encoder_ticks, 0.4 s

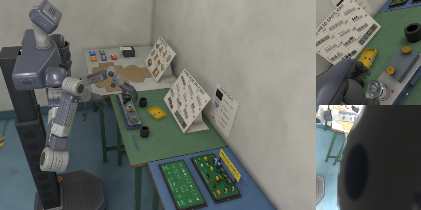R joints 98 64 -31 141 126 -108 0, 211 -231 367, 0 0 -100, 68 73 1, 96, tips 15 -12 123, 21 106 124, 4 106 125, -13 107 122, -28 104 102. L joints 60 20 -64 103 26 -73 -10, 488 187 115, 3 -1 -100, -94 35 -3, 56, tips 15 -11 125, 21 -83 126, 4 -82 126, -12 -83 122, -27 -84 110. Torso joints 658. Base. Camera 163 -1233 1106, 29 77 -57, 95 -31 7
3163,2780,1700,3654,3476,818,2050,96,15,-12,123,21,106,124,4,106,125,-13,107,122,-28,104,102,2726,2274,1315,3223,2342,1221,1936,56,15,-11,125,21,-83,126,4,-82,126,-12,-83,122,-27,-84,110,658,0,0,2048

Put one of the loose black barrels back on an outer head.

3163,2780,1700,3654,3476,818,2050,96,15,-12,123,21,106,124,4,106,125,-13,107,122,-28,104,102,2725,2276,1316,3223,2342,1218,1938,70,15,-2,126,22,-93,127,5,-90,126,-12,-68,117,-27,-80,110,658,0,0,2048
